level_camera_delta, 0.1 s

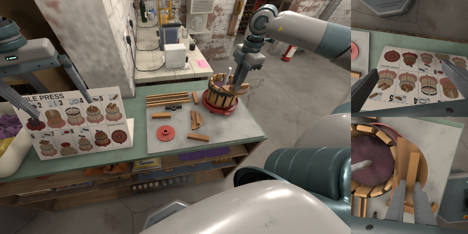R 281 381 509, 0 100 -1, 20 -1 -98, 15. L -334 275 278, 0 100 0, -90 0 -44, 128. Base. Camera 609, 0 76 64, 100 0 0

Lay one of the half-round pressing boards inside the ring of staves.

R487499550501503499485 L500500500 B500500500
